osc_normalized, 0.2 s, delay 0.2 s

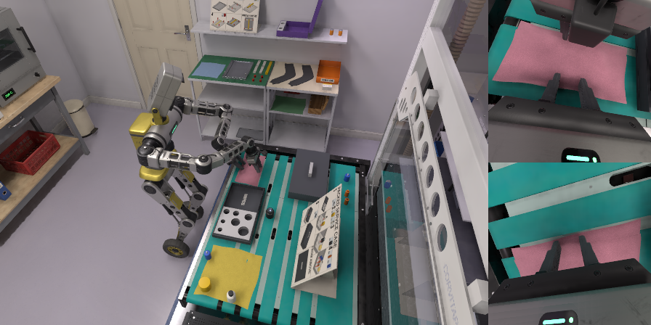R 590 21 16, 31 -2 -95, -5 -100 0, 36. L 490 24 17, 68 -3 -74, -5 -100 0, 36. Base. Camera 826 -1231 1370, -18 68 -71, 98 21 -4

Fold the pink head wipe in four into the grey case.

[-0.002, 0.007, 0.000, 0.004, -0.004, -0.001, 0.71, -0.005, -0.001, -0.001, 0.006, 0.005, 0.000, 0.71, 0.000, 0.000, 0.000]
